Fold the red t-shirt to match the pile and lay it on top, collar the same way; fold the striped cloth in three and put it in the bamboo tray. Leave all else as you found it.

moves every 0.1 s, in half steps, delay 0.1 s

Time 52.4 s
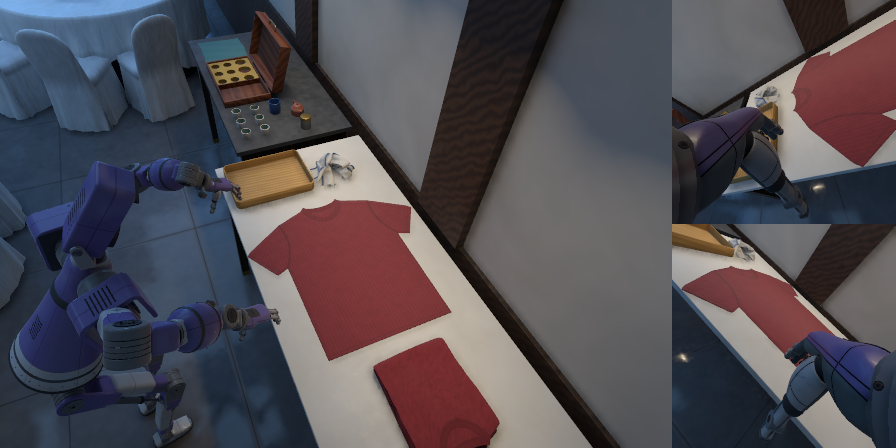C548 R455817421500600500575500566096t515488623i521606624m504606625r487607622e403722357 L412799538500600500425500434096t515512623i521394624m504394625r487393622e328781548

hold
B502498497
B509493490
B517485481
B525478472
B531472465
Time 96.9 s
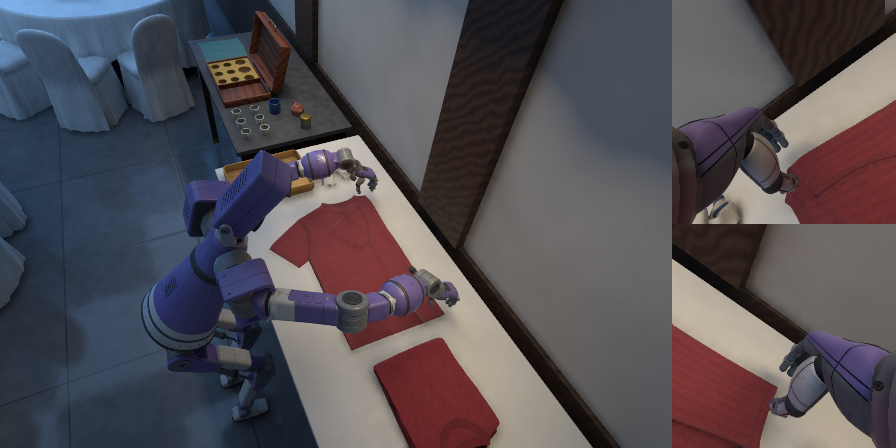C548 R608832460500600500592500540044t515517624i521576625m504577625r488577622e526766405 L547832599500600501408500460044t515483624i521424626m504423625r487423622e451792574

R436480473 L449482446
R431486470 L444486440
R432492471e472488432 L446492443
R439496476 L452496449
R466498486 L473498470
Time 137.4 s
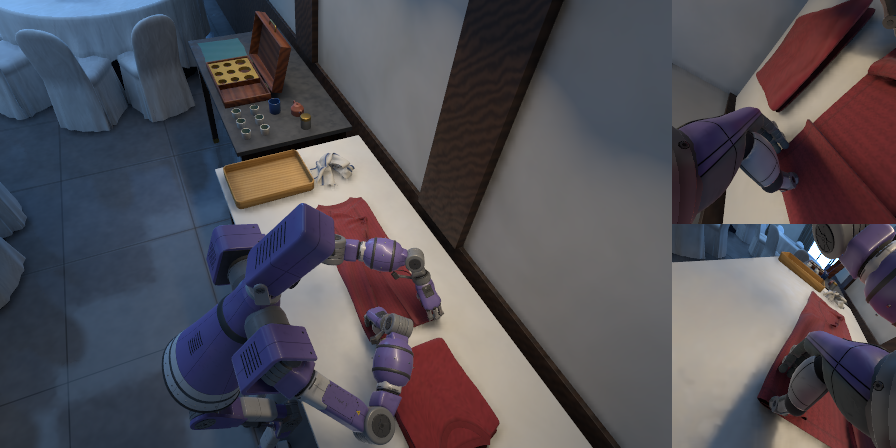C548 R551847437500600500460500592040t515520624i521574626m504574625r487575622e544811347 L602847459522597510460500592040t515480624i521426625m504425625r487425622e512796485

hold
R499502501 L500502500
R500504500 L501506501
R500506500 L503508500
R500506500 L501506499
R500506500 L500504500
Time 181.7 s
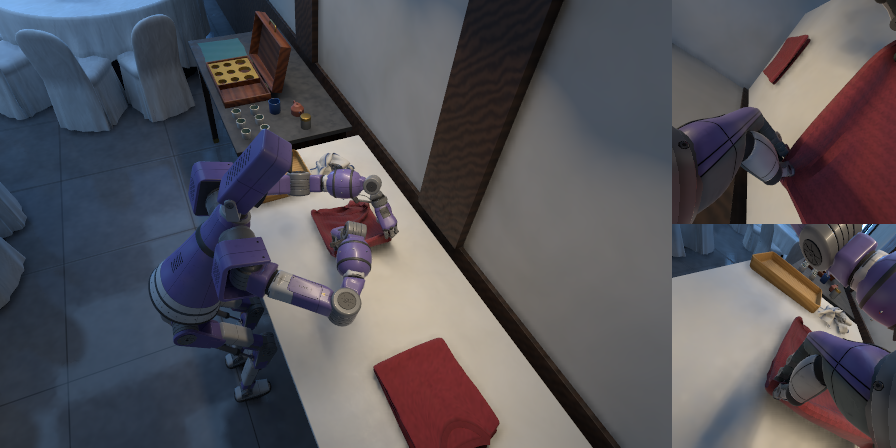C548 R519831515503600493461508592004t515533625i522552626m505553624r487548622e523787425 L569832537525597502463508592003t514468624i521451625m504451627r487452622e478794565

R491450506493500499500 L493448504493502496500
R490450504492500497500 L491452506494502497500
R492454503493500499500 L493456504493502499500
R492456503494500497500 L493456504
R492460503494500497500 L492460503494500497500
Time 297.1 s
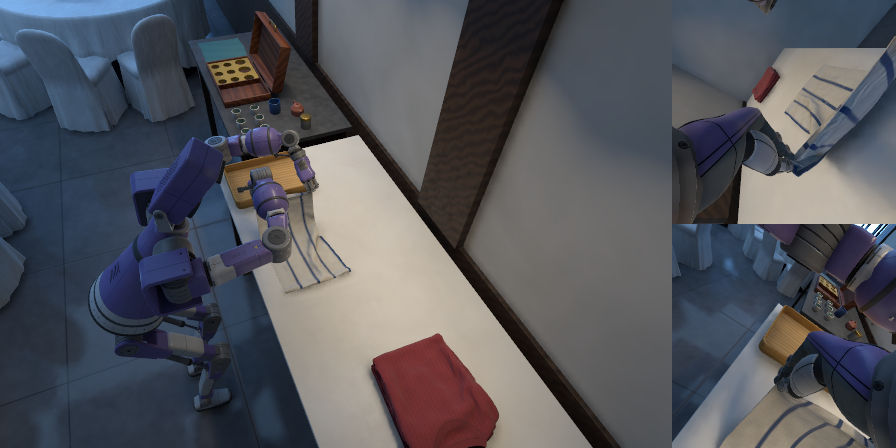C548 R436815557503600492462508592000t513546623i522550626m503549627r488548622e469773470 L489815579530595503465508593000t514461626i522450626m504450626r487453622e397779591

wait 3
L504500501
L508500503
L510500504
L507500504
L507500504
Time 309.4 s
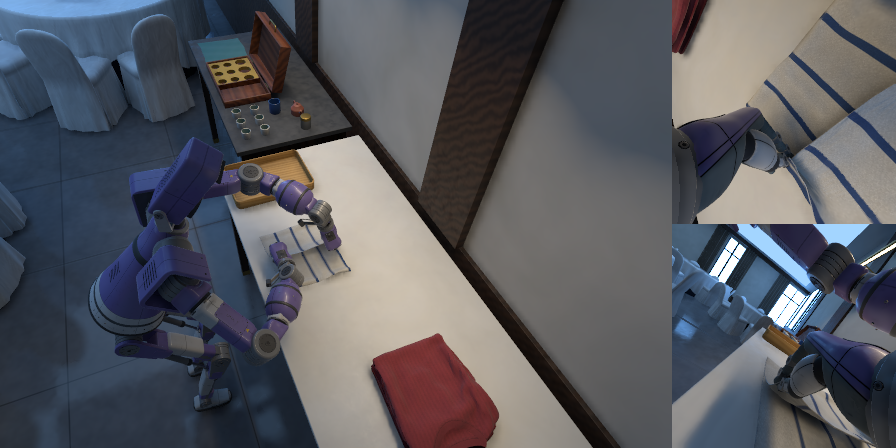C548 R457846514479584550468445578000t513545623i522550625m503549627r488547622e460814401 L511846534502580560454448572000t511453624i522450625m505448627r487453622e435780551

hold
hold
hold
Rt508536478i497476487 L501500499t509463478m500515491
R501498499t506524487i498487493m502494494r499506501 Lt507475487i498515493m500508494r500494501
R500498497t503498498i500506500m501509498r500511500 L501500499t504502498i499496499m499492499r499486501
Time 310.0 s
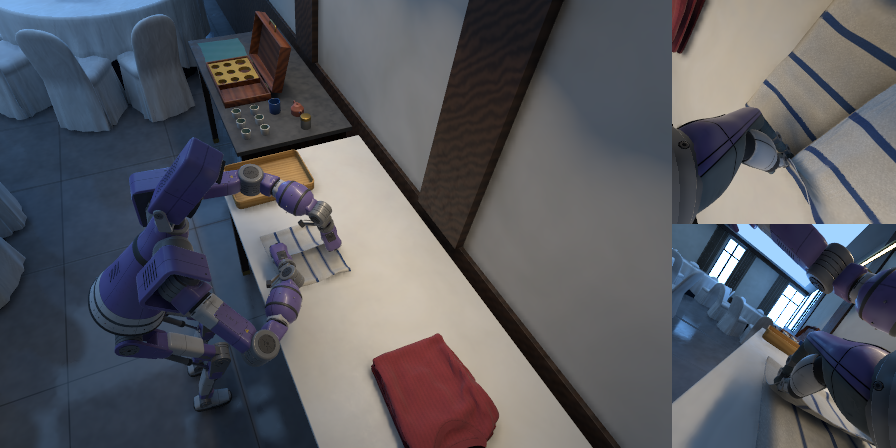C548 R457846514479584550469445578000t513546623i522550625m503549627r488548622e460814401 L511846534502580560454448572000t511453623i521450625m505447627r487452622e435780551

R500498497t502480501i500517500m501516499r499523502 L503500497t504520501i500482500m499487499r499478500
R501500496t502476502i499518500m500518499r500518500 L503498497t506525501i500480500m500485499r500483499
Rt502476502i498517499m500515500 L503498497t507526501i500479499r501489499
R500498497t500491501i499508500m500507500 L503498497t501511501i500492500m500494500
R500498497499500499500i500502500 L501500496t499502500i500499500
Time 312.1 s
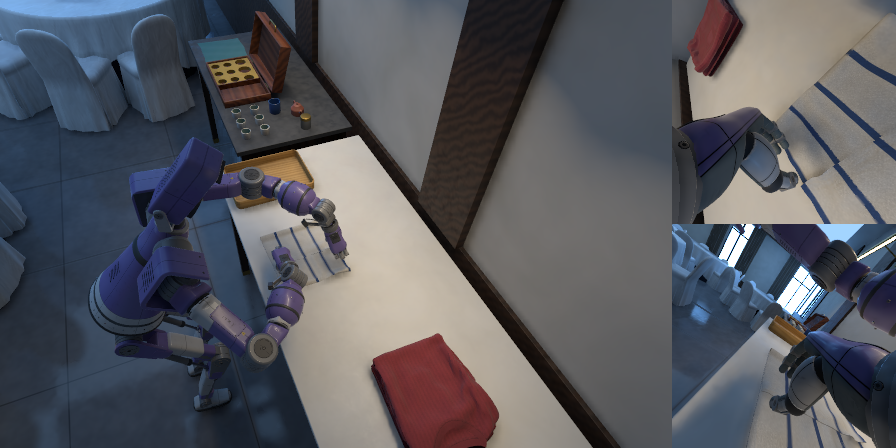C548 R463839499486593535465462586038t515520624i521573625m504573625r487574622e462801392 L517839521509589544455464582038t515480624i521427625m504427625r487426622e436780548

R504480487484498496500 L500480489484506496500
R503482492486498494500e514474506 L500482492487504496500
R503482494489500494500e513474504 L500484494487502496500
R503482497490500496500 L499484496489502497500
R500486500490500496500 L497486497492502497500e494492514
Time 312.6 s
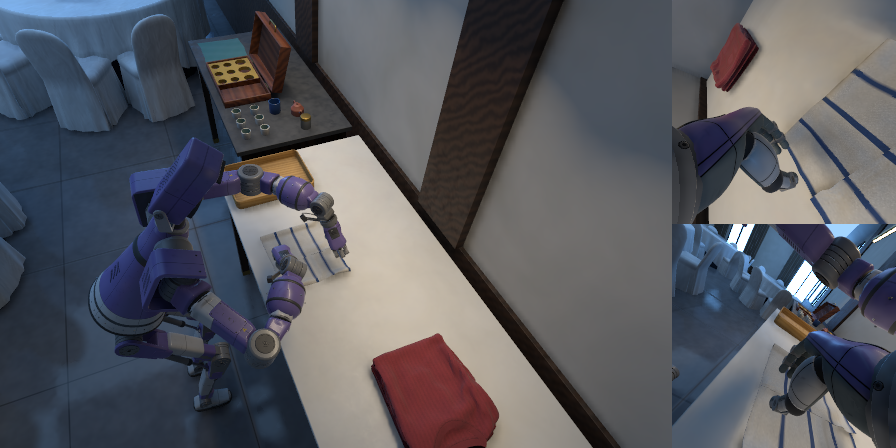C548 R464834496491597523463475590038t515520624i521573625m504573625r487574622e465795393 L517834518514594532457477587038t515480624i521427625m504427625r487426622e435780553

R500490500 L499492499496502499500
R500496500
hold
hold
R504502493497500500500t500504500i500498500m500497500r500496500 L504502493497500500500t500497500i500502500m500503500r500503500
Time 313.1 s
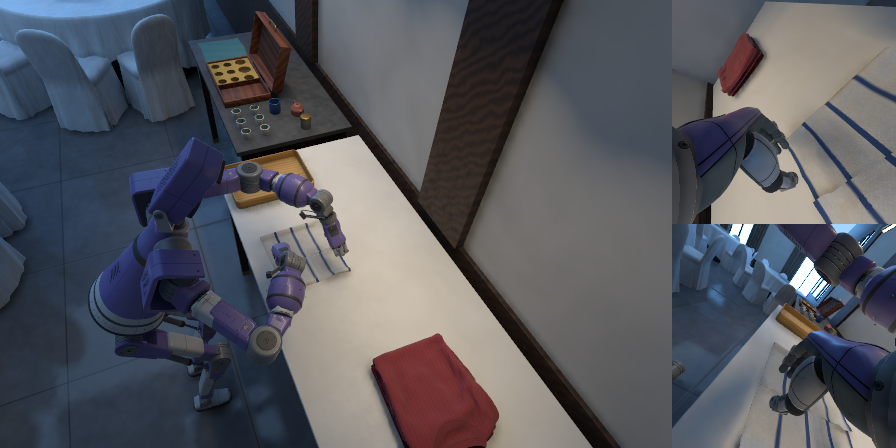C548 R464832496492598520463479590038t515520624i521573625m504573625r487574622e466794393 L517832517515594529458480588038t515480624i521427625m504427625r487426622e434779554

R507502484493500499500t500506500i500496500m500495500r500494500 L509502486493502499500t500495500i500504500m500505500r500505500
R510504479493500499500i500496500 L511504480493502499500i500504500m500505500r500505500
R510506479493500496500t500501500i500498500m500499500 L513506479493502499500t500499500i500502500m500501500
R511508477492500497500t501509498i500495499m500498499 L514508480492502497500t501491498i500505499m500503499
R511510477492500497500t500501500i500499500m500499500 L514512480490502496500t500499500i500502500m500501500
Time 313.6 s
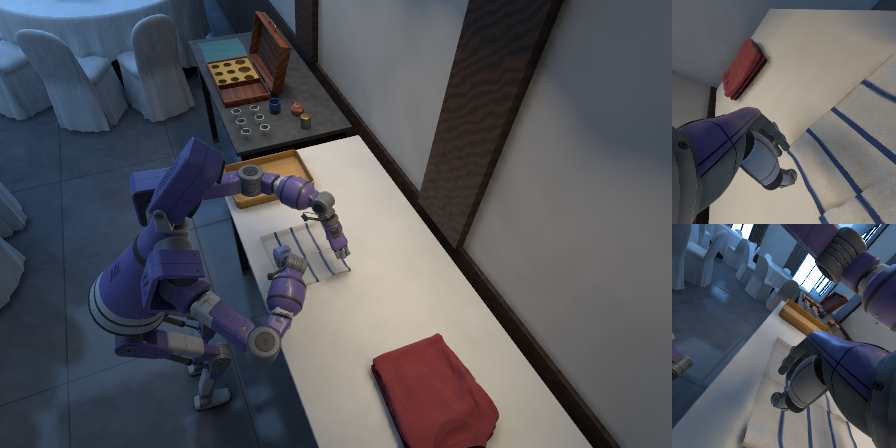C548 R466834491494599514462485591029t515525624i521569625m504569625r487568622e465792391 L520833513517596523459486590029t515475624i521431625m504432625r487432622e436782549

R511514477490500496500t500507499i500497500m500498500 L514514480492504497500t501493499i500504499m500503499
R511514480490500496500t501513496i500493498m500495499 L514514480492504497500t501483495i500510497m500506498
R511516480490500496500t499497500i500500501m500500501 L511516480492502497500t500498500i500501500m500501500
R510518482492500497500i500502501m500501501 L510518484492502497500t499507502i500496502m500498501
R507520484493500499500m500503501 L509520486494502497500i500493502
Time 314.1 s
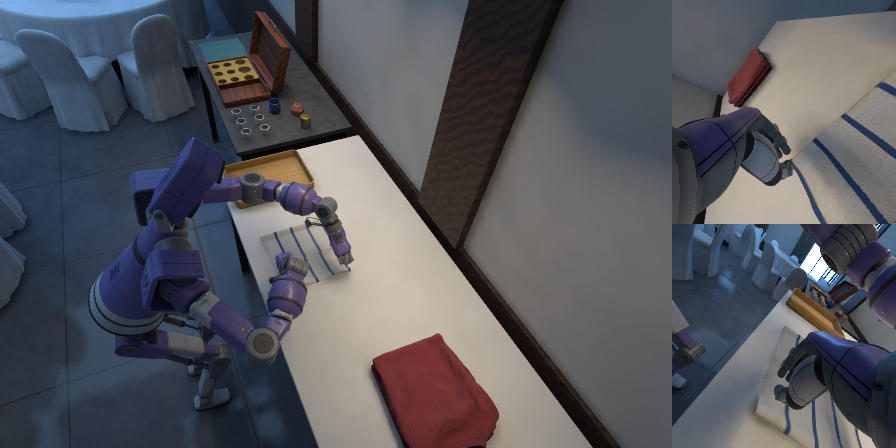C548 R469838485498600505462494592016t516534623i521564625m504565625r487568622e464791390 L523838507520597514461494592012t516463622i521438624m504436624r487432622e437786544

R509522486494500497500 L507524487496500499500
R507522487 L507522487496500499500m500499500
R504524490496500499500 L507522490496500499500
R504522493 L504522493497502497500
R504518496497500500500 L503520494
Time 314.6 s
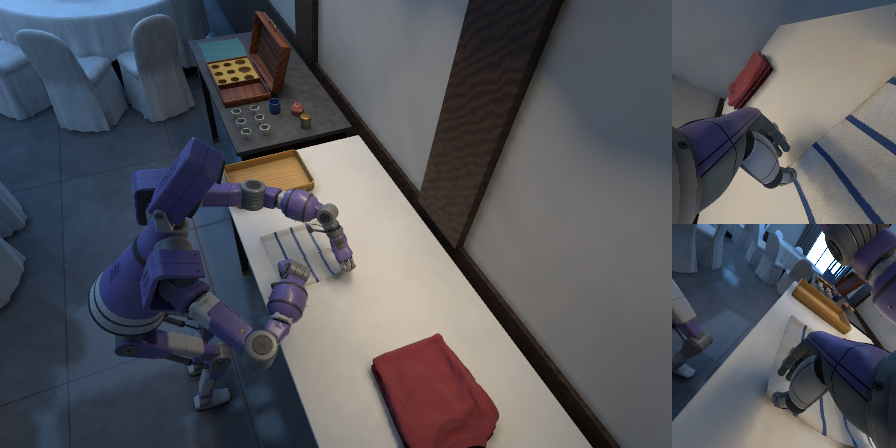C548 R471844481499600501462499593026t514526624i521567626m504568626r487568622e464793389 L525844504521597510462499592026t515474625i521433625m504433625r487432622e438790539

R503512497499500499500 L503512497499500499500
hold
hold
hold
R500506500 L499506501
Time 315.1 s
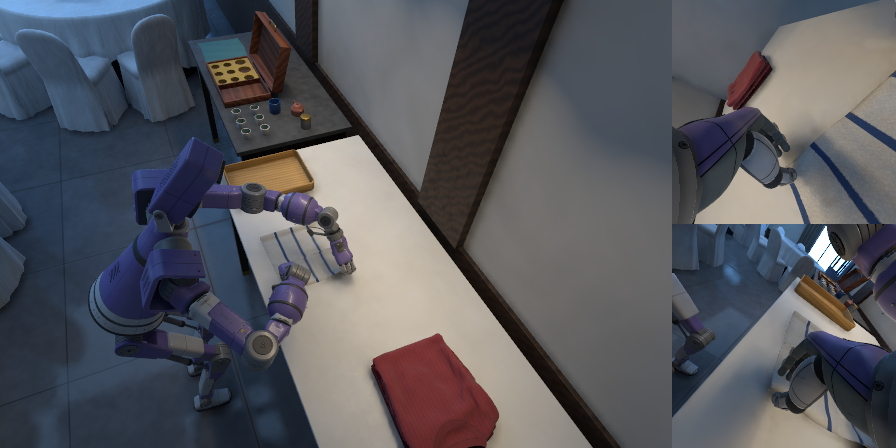C548 R472846481500600500462500593026t514526624i521567626m504568626r487568622e463793389 L526846503522597509462500593026t515474625i521432625m504433625r487432622e438791539

R501512499 L500512503
R501516499 L500514503
R501514499 L501514501
R500508500
R500502500
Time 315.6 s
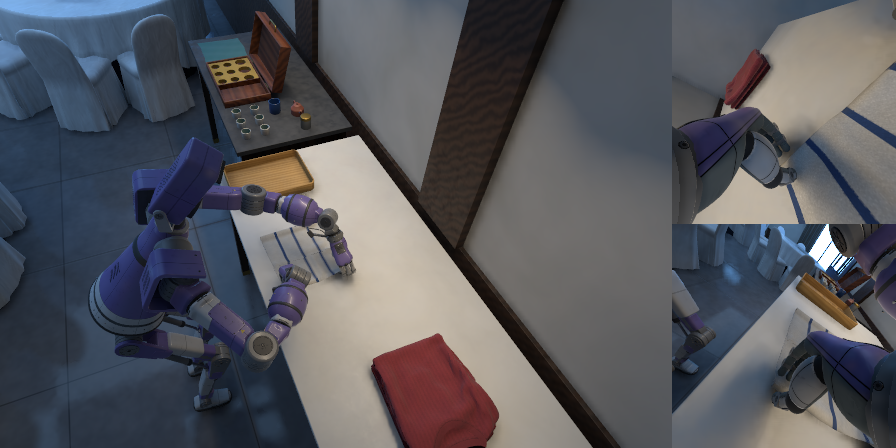C548 R472849480500600500462500593026t514526624i521567626m504568626r487568622e463795389 L526849504522597509462500593026t515474625i521432625m504433625r487432622e438792537

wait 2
R500502500 L500502500
R500504500 L501504501
R500504500 L501506501
R500504500 L500506500
R500506500 L500506500
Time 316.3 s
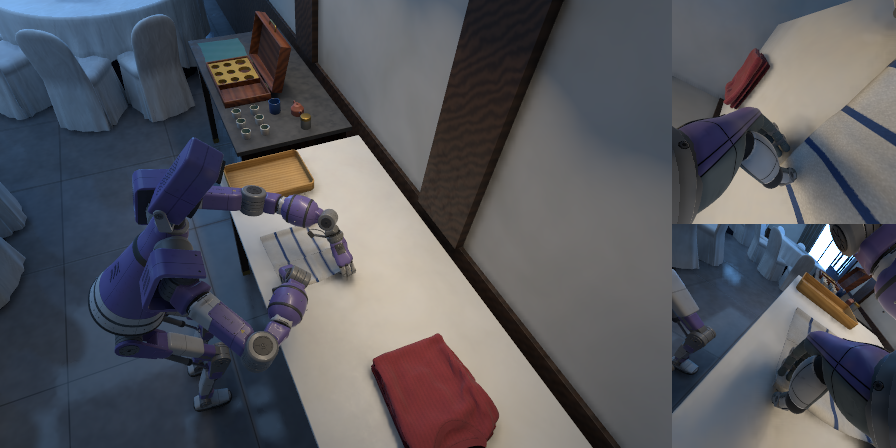C548 R472850480500600500462500593026t514526624i521567626m504568626r487568622e463795389 L526850504522597509462500593026t515474625i521432625m504433625r487432622e438793537

R500506500 L501504501
R500506500 L501506501
R500506500
L501506501501500501500i500500501
R501506499i500501500
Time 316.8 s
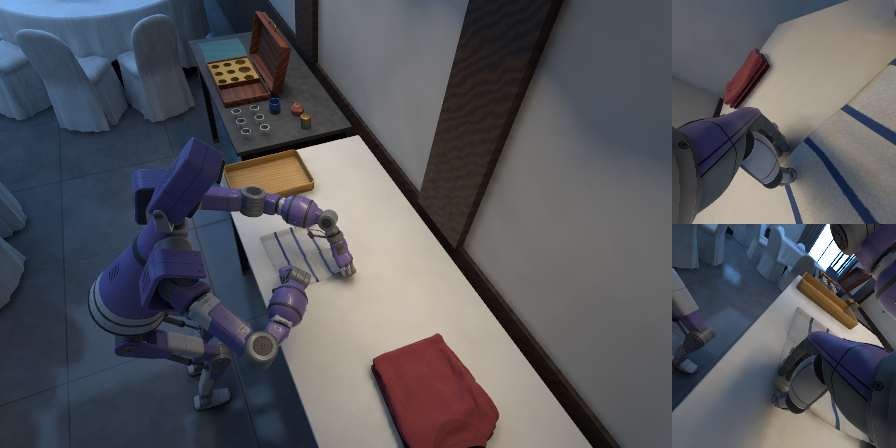C548 R472850480500600500462500593025t514526624i521566625m504567625r487568622e463795389 L526850504523597508462501593026t515474625i521433625m504433625r487432622e438793535

hold
Ri500502500
Li501498500
Rt501504500i500496500m500496500r500494500 L500506503t500494500i500505500m500505500r500505500
Ri500497500
Ri500496500m500496500r500494500 Lt500494500m500505500r500505500
Rt500503500i500496500m500496500r500494499 Lt500495500i500507500m500505500r500505500
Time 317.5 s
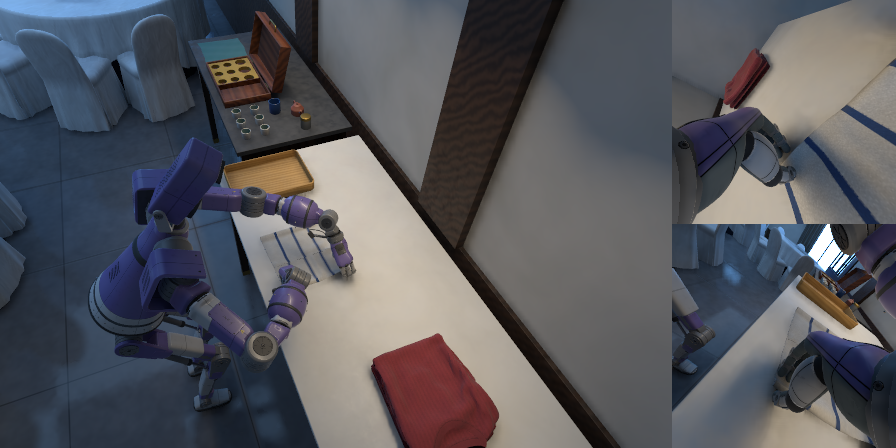C548 R472850480500600501462499592019t515530624i521564625m504564625r487563622e463795389 L526850503522597508462501593018t515469625i521436626m504437625r487436622e438792535

Rm500496500r500494500 Lt500495500i500506500m500505500r500505500
Rt500503500i500496500m500496500r500494500 Lt500495500i500507500m500505500r500505500
Rt500503500i500496500m500496500r500495500 Lt500495500i500508499m500505500r500505500
Rt500503500m500496500r500494500 Lt500495500i500508499m500505500r500505500
Rt500503500i500496500m500496500r500494500 Lt500495500i500508499m500505500r500505500
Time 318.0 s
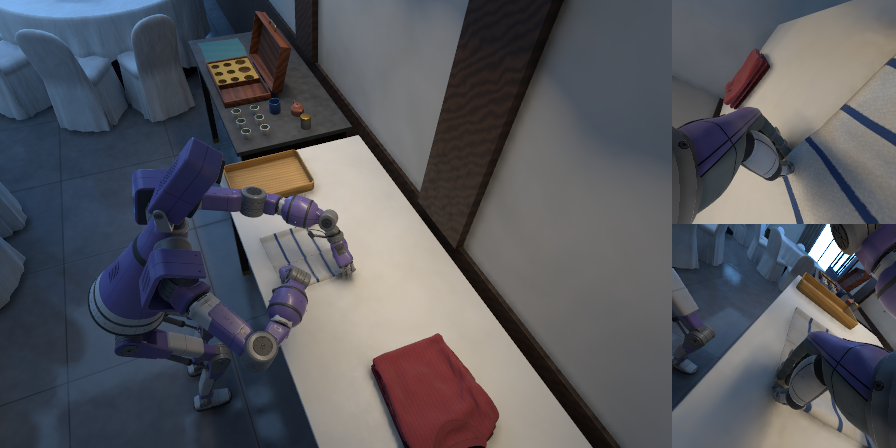C548 R472850480500600500462499593009t515534624i521558625m504557625r487554622e463795389 L526850504522597509462501593002t515462625i521445626m504445625r487444622e438792535

Rt500504500i500496500m500496500r500494500 Lt500494500i500507499m500505500r500505500
Rm500496500r500495500 Lt500493499i500507498m500505499r500505500
Rt500505500i500496500m500496500 Lt500492499m500506500r500506500
Rt500506500i500495500m500495500 Lt501489496i500509497m500504498
Rt500506500i500495500m500495500 Lt503473488i498518493m501508495
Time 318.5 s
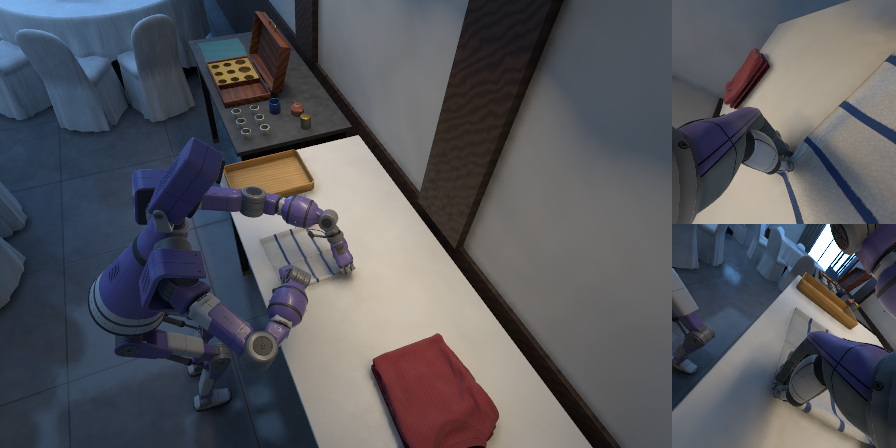C548 R472850480500600500462500593004t515535625i521555626m504552625r487547622e463795389 L526850504522597509462500593000t515461626i521447626m504449627r487451622e438792535

Rt500508499i500499499m500495500 Lt506459477i497526487m501512492
Rt501512497i500493498m500497499 Lt506455474i495526486m501513492
Rt503528488i499483493m501492496 Li493523488
Rt506541478i498476489m501488493 Li495525486
R499506499t507543475i496476488m502487493 Li496526486m500513493
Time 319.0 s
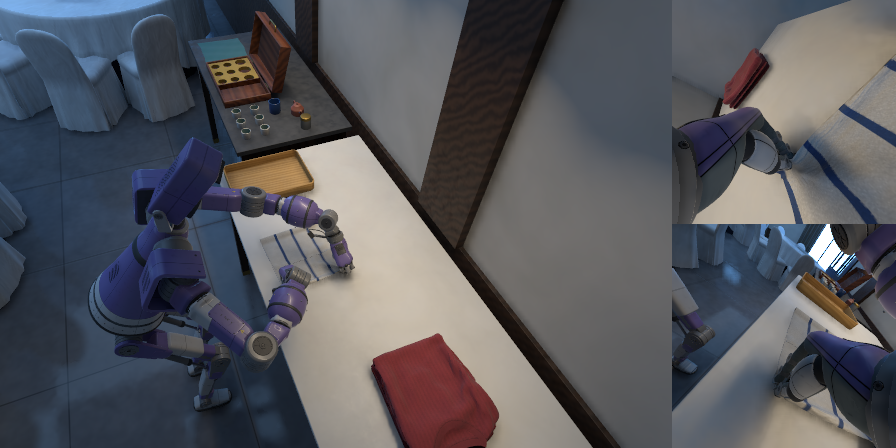C548 R472850480500600500462500593000t515539625i524550625m504550626r487547622e463795389 L526850504522597509462500593000t513457625i522449626m505449625r487453622e438792535

hold
hold
Rt507542476i497477488
Ri497476487m503487493
R500500500 L501502501
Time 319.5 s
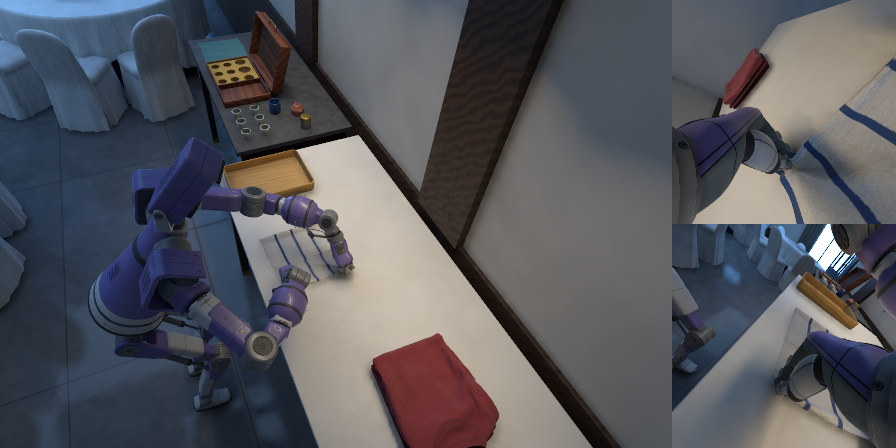C548 R472850480500600500462500592000t514541624i521549625m502549625r487547622e463795389 L526850504522597509462500593000t514457625i522449626m507449626r487453622e438792535

R500492500 L500492503
R499484501501500501500m501485492 L499482504503500500500
R496476504 L494476506
R494474506501500501500 L493476507503498500500
R496474507503500503500 L494474508504498501500t506461478i496525487m498512493
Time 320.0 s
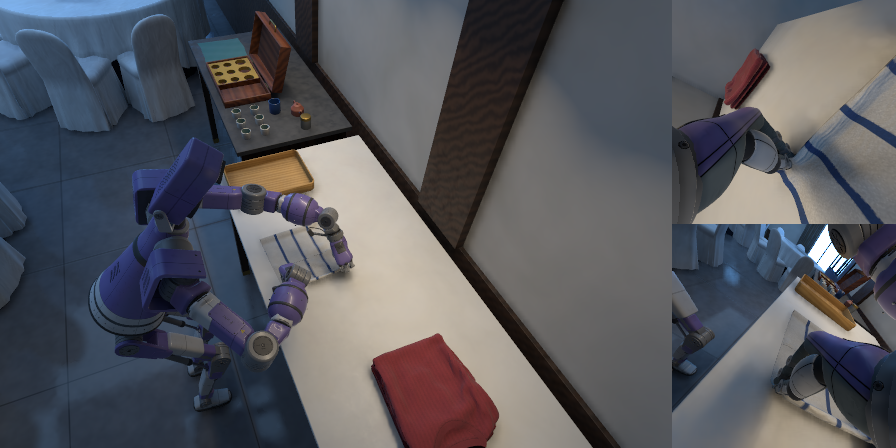C548 R472846481500600501462499592000t514541624i522549625m504549626r487547622e463794389 L525846504522597510462499592000t514457625i522449626m507449626r487453622e437791540

R496476507 L494474508t505468484i497521490m498510495
R497476508 L491476508t504476490i497516493m497508496e497482525
R496474513 L490474513t503479492i497515494m498507497
R491474517 L490474516i497515494
R489474520 L491472520497500500500
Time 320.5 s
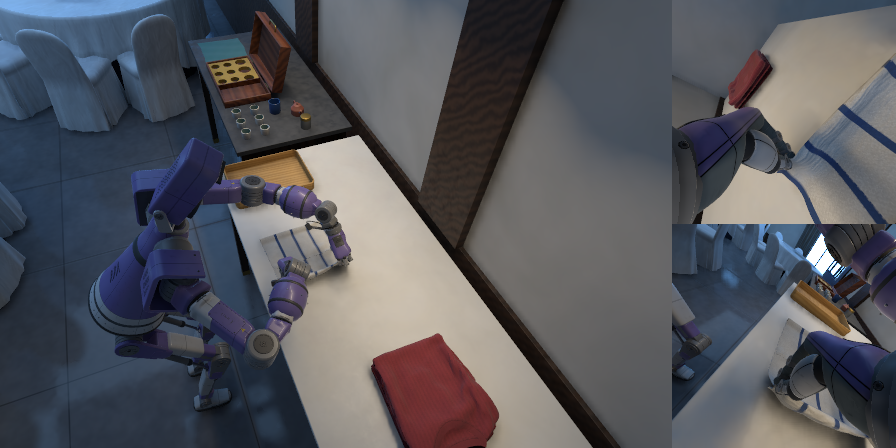C548 R471839484499600502462498592000t514541624i522549625m503549626r487547622e465792391 L523839507521597512461497592000t512457625i520448626m504449626r487453622e436786547

R489474523497500500500 L490474524496502499500
R489474525496502499500 L487476527
R489478528 L487482530499500499500t505476490i500517493m500508495
R487482530496500499500t507542476 L489484531496500499500t505478491i500516494m500508496
R486486531492500497500 L487486532492502497500
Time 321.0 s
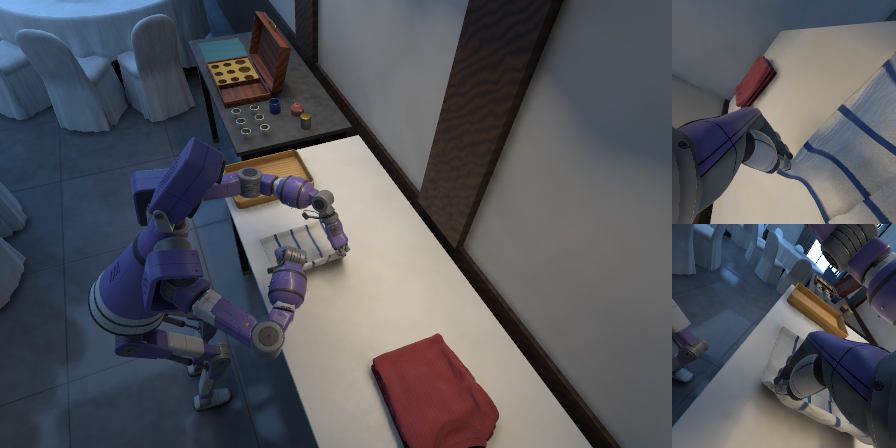C548 R467832491499600500462500593000t514541624i522549625m503549626r487547622e469791399 L520833514523597510462500592000t511458625i519448626m504448626r487453622e432785556

R484490532490500496500e521486544 L484488535490504496500t506476490i500517493
R484490535490500496500 L483490537490504496500t504477491i497514494
R483490537490500496500 L483492537490502496500
R483494537490500496500 L483494537489502497500
R483498537489500494500 L484498538489504497500t505475490i498515494m501508496
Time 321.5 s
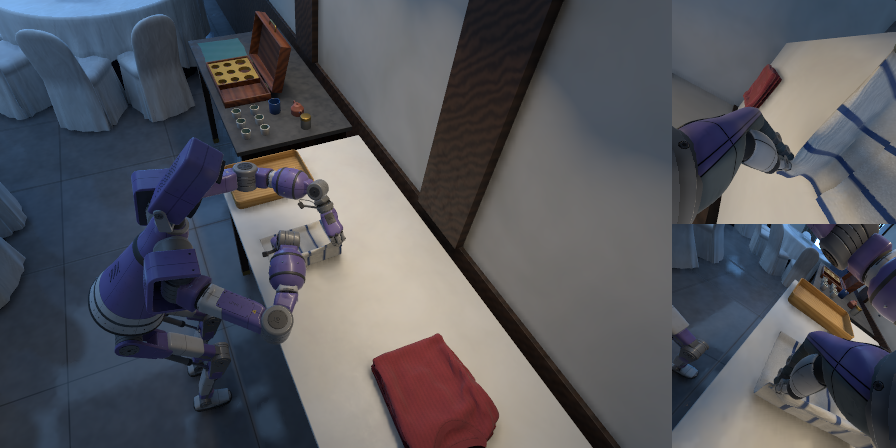C548 R463829501504599489463512592000t514542625i522550625m503549626r487547622e475788412 L515829525527596499465511593000t512458625i521450625m503449626r487453622e425788566

R483502534489500494500 L484502538490504496500t506471487i498517492m501509495
R483504534489500494500 L484506538489502494500t506467484i496519491m501511494e476512527
R484508535487500496500 L484508535487502496500t504474489i494512494m501509495
R484512535487500496500 L484514535487504496500t505477491i496512494m502507496
R484514532490500496500 L486516534489504494500t506473489i497516493m503508496
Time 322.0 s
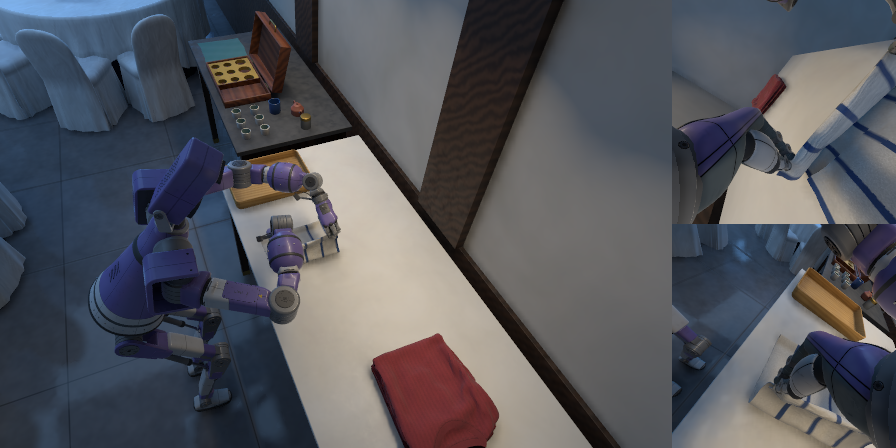C548 R459831509508597478463523590000t514542625i522550626m503549626r487547622e478787428 L511830533530595489468521592000t511458625i521450626m502449626r487453622e419793572

R484516530490500496500 L487516532490502496500t507470486i498519491m502510495
R487516527490500496500 L489516528490502496500t507466483i495521490m501512494
R487518524490500496500 L489518528490502496500t508462480i496523488m501513493
R489518523490500496500 L490518524492502497500t509459477i496525487m502514493
R489518520493500496500 L490520521492502497500t509457475i495526486
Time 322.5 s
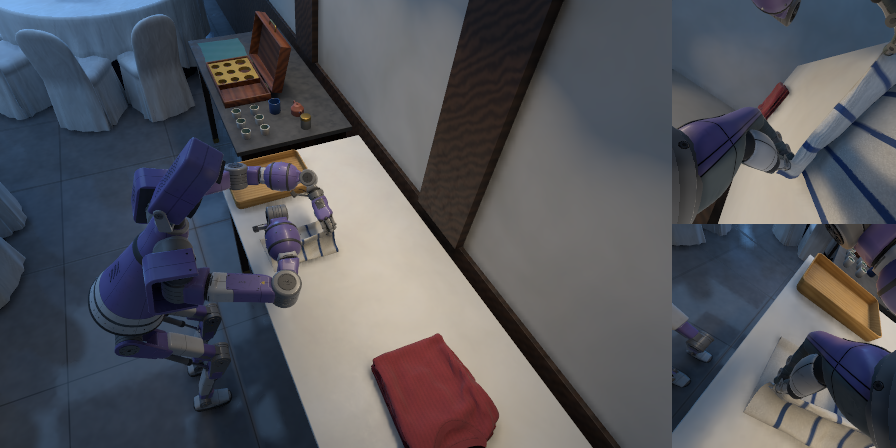C548 R456835517512594469464533587000t514542624i522550626m503550626r487547622e477787441 L508835541534592479471532590000t512457625i522450626m501449626r487453622e414798574

R489520517493500496500 L491522520492502497500m503514492
R490522516493500496500 L493522518494502497500
R491520517494500497500e496498527 L493522518494502497500i495526486
R493520513493500499500 L494520517494502497500
R493520510 L496520513494502497500
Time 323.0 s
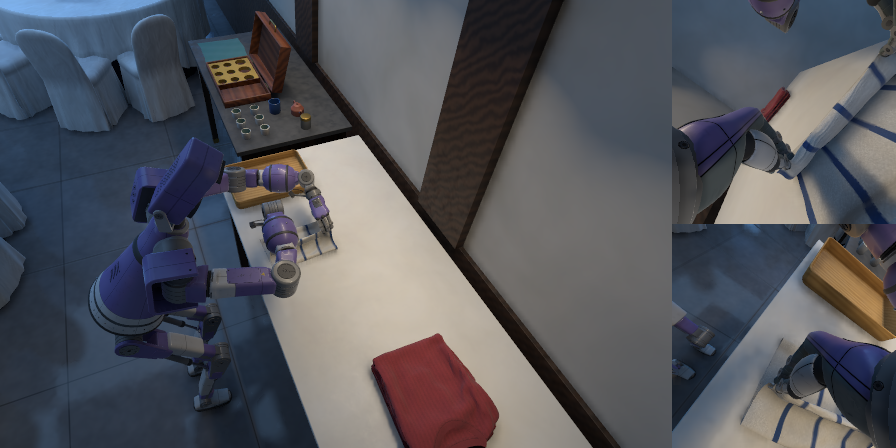C548 R454840522515592463465540585000t514543624i522550626m503550626r487547622e475787449 L505840546536589472474539589000t512457625i522450626m503448626r487453622e413802574

R494516508496500499500 L497514508
L500506503
L500502500
hold
hold
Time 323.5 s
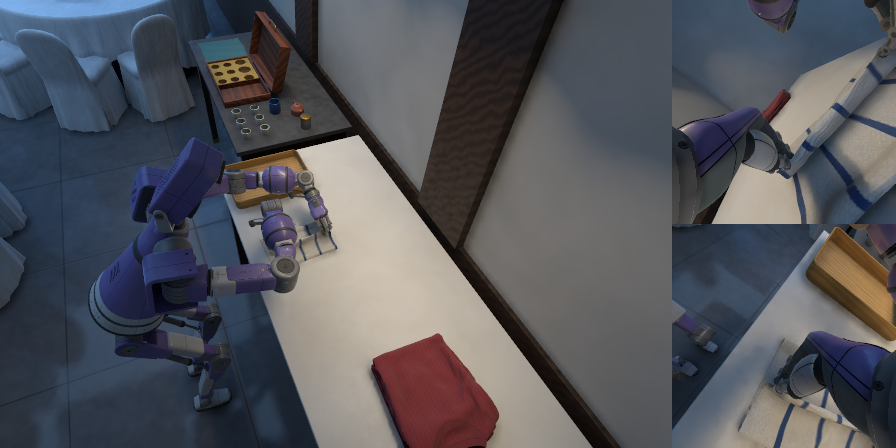C548 R453843523516590460466543584000t514543624i522550626m503550626r487547622e475788452 L504843548537588470475541588000t512457625i522450626m503448626r487453622e412804574

R497506503 L500504503
R496510504501500501500 L499506504499500501500
R496512507 L499510507
R496512507 L499512507
R496512507 L497512506
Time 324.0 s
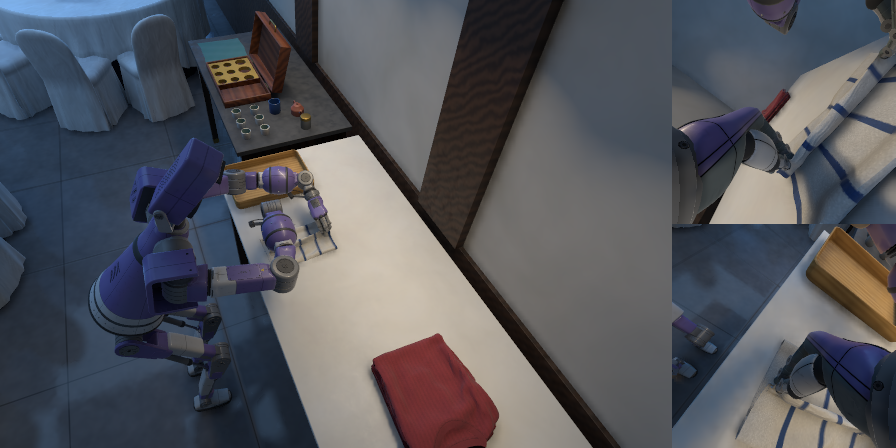C548 R452845525516591461466542584000t514543624i522550626m503550626r487547622e474789453 L504845549536588469475541588000t512457625i522450626m503448626r487453622e413804573

R494510506503500500500 L499508504
L500504503
R500502500500500500500 L500502500
hold
hold
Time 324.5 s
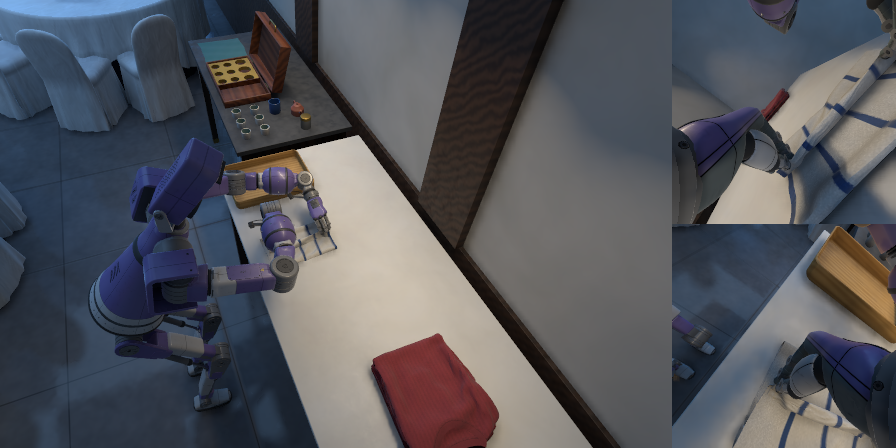C548 R452846525516591461466542584000t514543624i522550626m503550626r487547622e474790454 L503846550536588469475541588000t512457625i522450626m503448626r487453622e412805573

R499498499504500501500t506540476 L500498500504500501500t509459476i496526486
R499498499510500504500t504526487i498487494m501496496r500508501 L499498499510498504500t507473486i498513493m501504496r499492501
R500496500514500506500t501495498i499511500m500516500r499518501 L499496499514496506500t504505498i499490500m501487499r499479502e494484514
R501496499514500506500t501473500i500529501m501526499r500528500 L499496499514496506500t503525500i499474500m501477500r499468501
R503496500516500507500t501468500i499527499m501524499r500526499 L499496499514498506500t503533500i497471500m501474499r500478500
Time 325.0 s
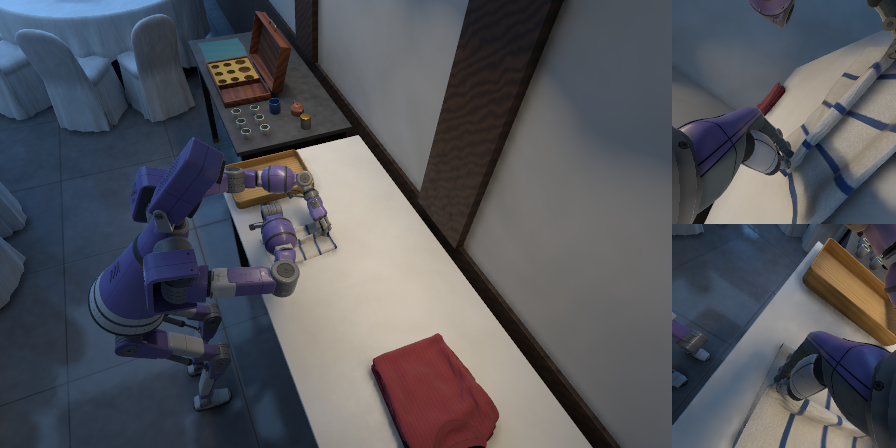C548 R452846526513594470464533587008t514538623i522560626m503563626r486563623e475792449 L503845550534592478471532590007t514461623i522441626m504437625r486434624e411802576

R501498499518500507500i499522499m501516499r501516499 L500498497516496507500t501529500i498476499m501482500r502490498
R503496497518500507500t500489500i499508499m500509500r501508499 L500498497517496509500t500513500i499490500r501494498
R503496497518500507500t500498500 L499496496520496509500t500503500i500498500m500498500
R503498497520500509500m500502500 L500496494520496509500
R501498496520500509500 L501496496518496510500t500499500
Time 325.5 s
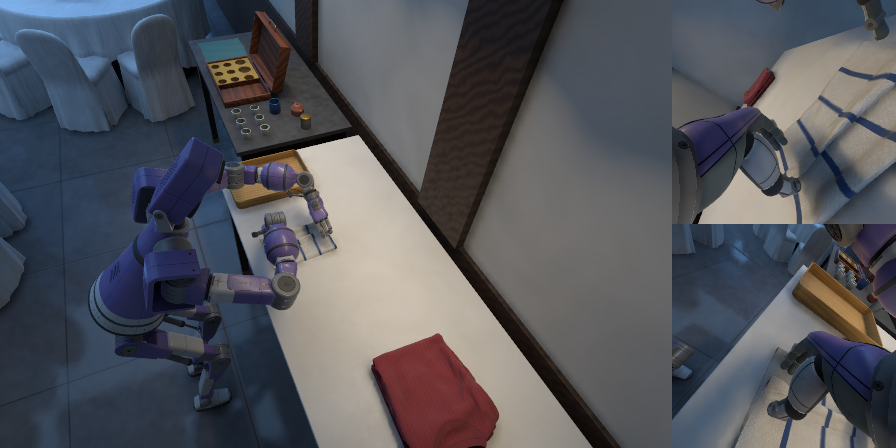C548 R452845526506599487462514592053t515513624i521581625m504580625r488581622e475796439 L503845550527596496466514593053t515488624i521419626m504419625r487419621e412797577

R504496496520500509500 L501496496518494510500t500499500
R504498496517500509500 L500496494517494509500
R503498497517500509500 L500498494517496509500
R501498496518500507500 L501498496517496509500e516474496
R503500494517500506500 L503498494517496509500
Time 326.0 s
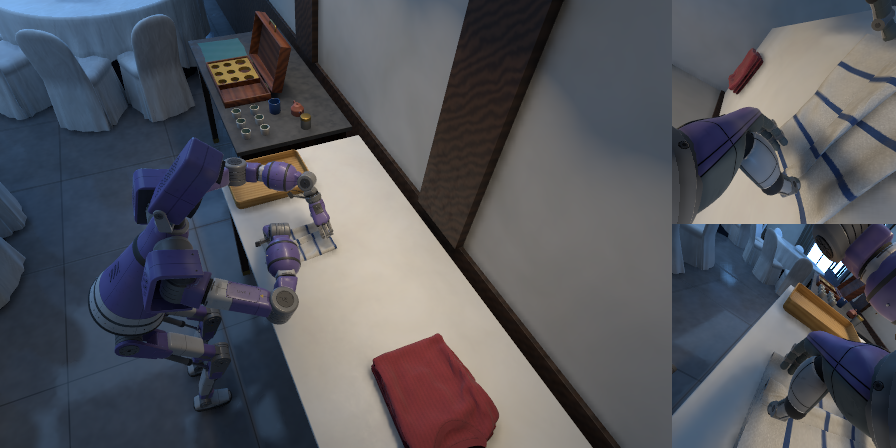C548 R452844525498600507462493592053t515513624i521581625m504580625r488581622e474801429 L503844549517597515461493592052t515487624i521420625m504419625r487419621e415791576

R503500494514500506500 L503498494514498509500
R503500497513500507500 L501498496513498507500
R503498497511500506500 L501498499511496506500
R501500499507500501500
hold
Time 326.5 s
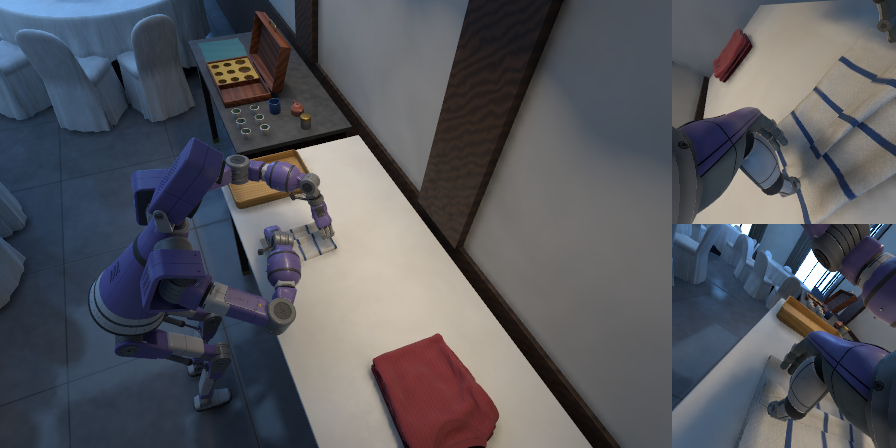C548 R453844525494599516463483591053t515513624i521581625m504580625r488581622e472805423 L503844549512596524459483590052t515487624i521420625m504419625r487419621e419788574

R500500500
hold
R501500499 L499500499
R506500497501500501500 L496500496501500501500
R510500496503500503500e500496489 L494500491503500503500
R511502494506500503500e500498486 L493500490506500503500
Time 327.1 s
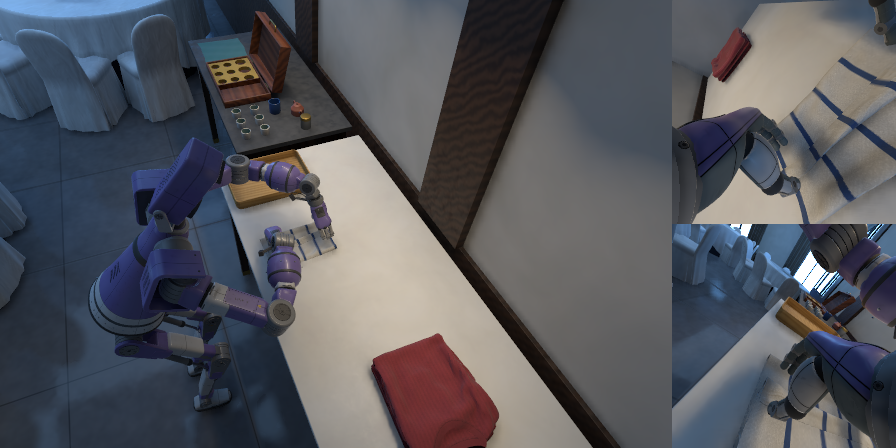C548 R454844524493598517463481591053t515513624i521581625m504580625r488581622e472804422 L502844548511596525460482590052t515487624i521420625m504419625r487419621e418788574

R513502493506500503500 L493502490506498503500
R513502496506500503500 L492502491504498504500
R513500499508500503500 L493500493506500506500
R511502500508500503500 L493502493506500506500
R511504503507500504500 L496502493507498504500
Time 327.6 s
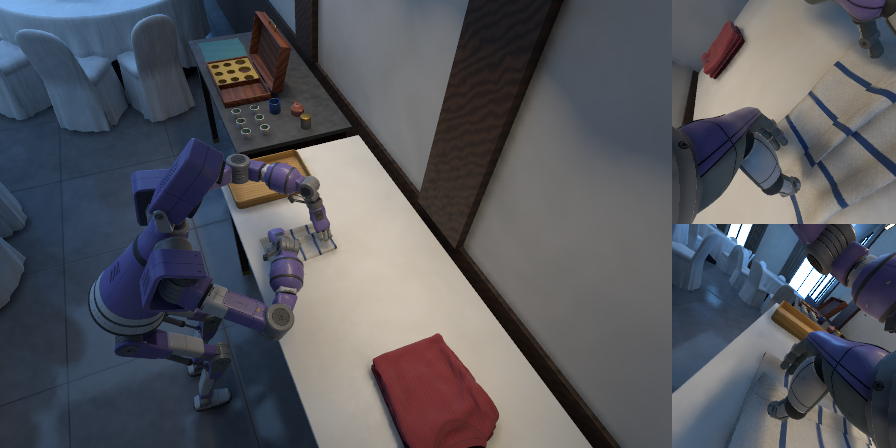C548 R457844524490597524463474589053t515513624i521581625m504580625r488581622e471806418 L500844546507595530460475588052t515487624i521420625m504419625r487419621e419787574

R510504504507500504500 L497502494507498504500
R508504506508500503500 L497502497507498504500
R506504514 L494504503
R500506520 L491506508501500501500
R494504523 L489506517
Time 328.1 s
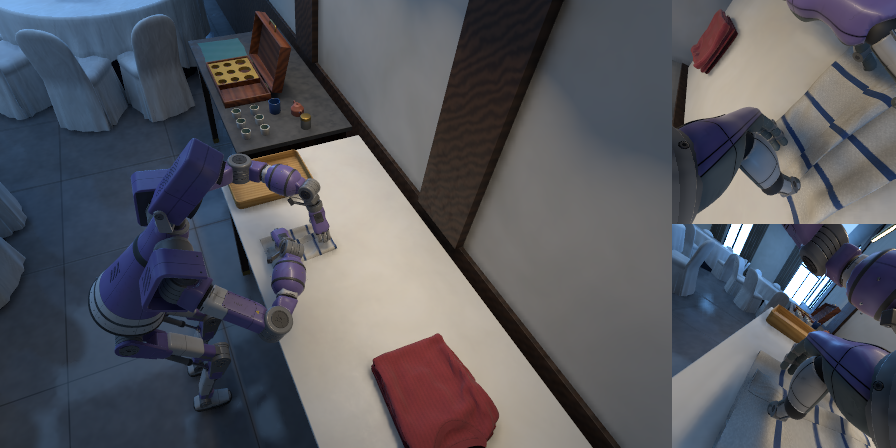C548 R459845527488595529464469588053t515513624i521581625m504580625r488581622e470808420 L498845546504594535459470586052t515487624i521420625m504419625r487419621e420786573

R491502523 L487502518
R493500521 L489500520
R494500520 L491500520
R493500518 L493500518
R491500517 L494500517
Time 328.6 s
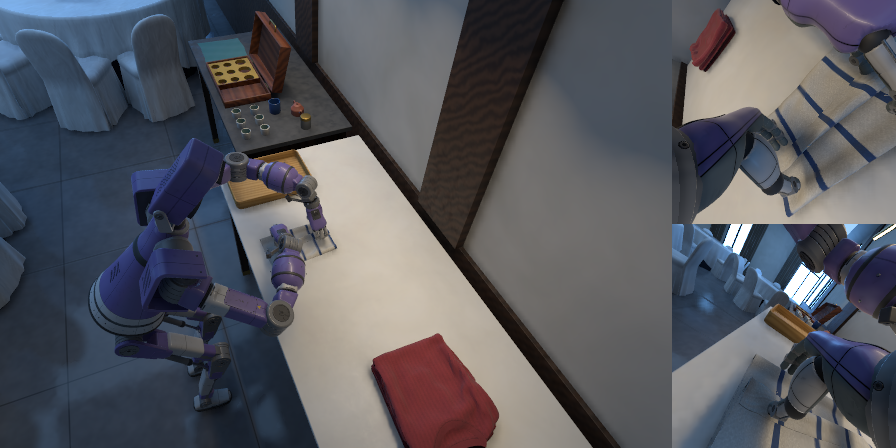C548 R457846533488595528464469588053t515513624i521581625m504580625r488581622e470809425 L496845551504594535459470586052t515487624i521420625m504419625r487419621e417786577

R493500516 L494500514
R493500513 L496500513
R496500507 L497500508
hold
hold
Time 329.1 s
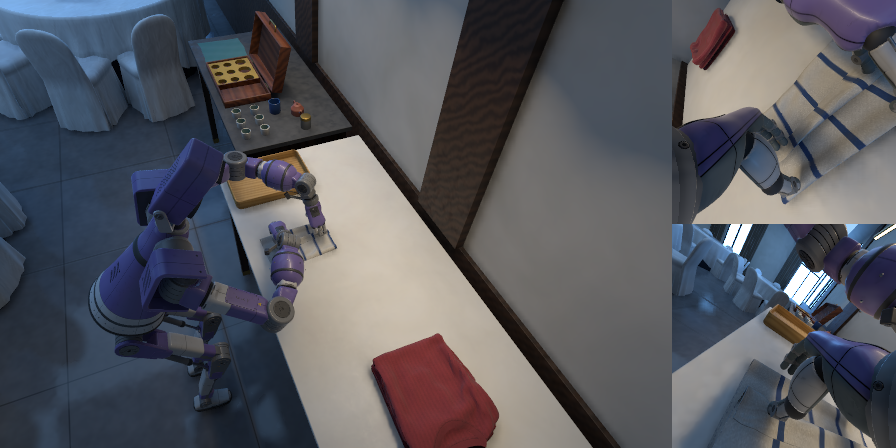C548 R455846535488595529464469588053t515513624i521581625m504580625r488581622e470810428 L495845554504594535459470586052t515487624i521420625m504419625r487419621e415787578

hold
R503498497 L503498497
R503496494 L503496494
R503494492 L503494494
R504494490 L503494494
R504496490 L504496493
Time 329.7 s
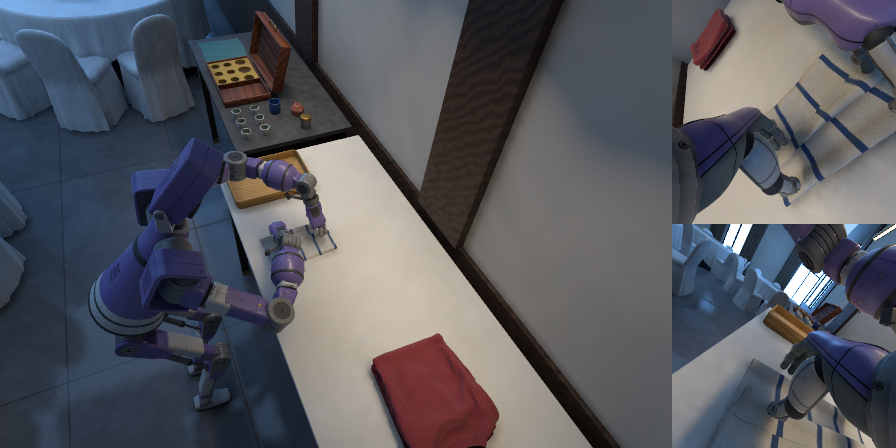C548 R456845534488595529464469588053t515513624i521581625m504580625r488581622e470809426 L495844553504594535459470586052t515487624i521420625m504419625r487419621e416786577

R504498490 L504498490501498501500e506492494
R506500489 L504500490e510490493
R506500486 L506502489500500500500
R507502484 L506502489
R507502484 L503502489
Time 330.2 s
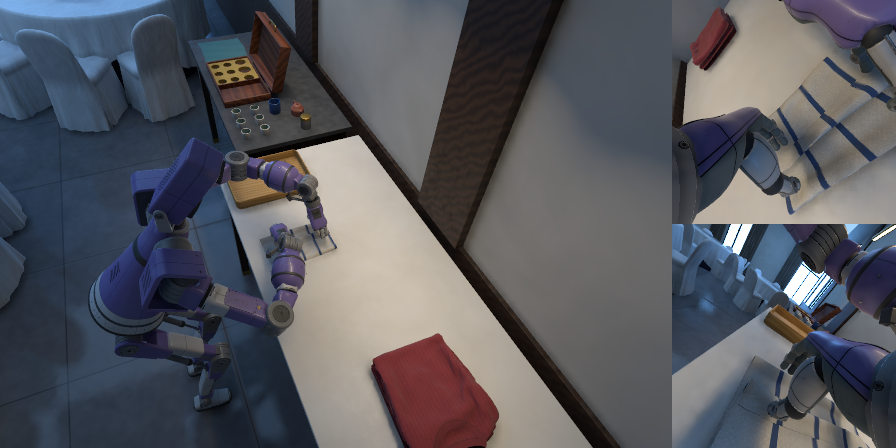C548 R458845530488595529464469588053t515513624i521581625m504580625r488581622e470809423 L497844550503594535459469586052t515487624i521420625m504419625r487419621e418785575

R506502483 L503504492
R506504486 L503508494
R503508492 L501510499
R501510499 L499508501
R499508504 L496506507
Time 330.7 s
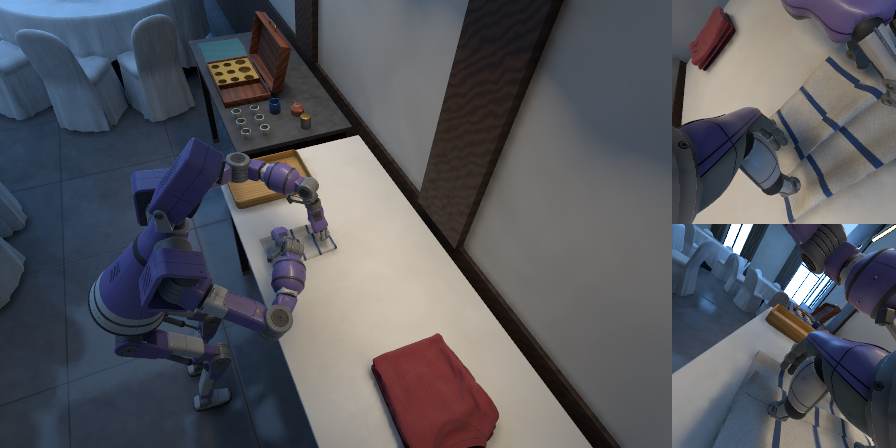C548 R459846527488595529464469588053t515513624i521581625m504580625r488581622e469809420 L497846549503594535459469586052t515487624i521420625m504419625r487419621e418786575

R497506508e503496506 L494502511
R496504513 L494500514
R493500516 L494500514
R491500517 L496500513
R493500516 L496500513
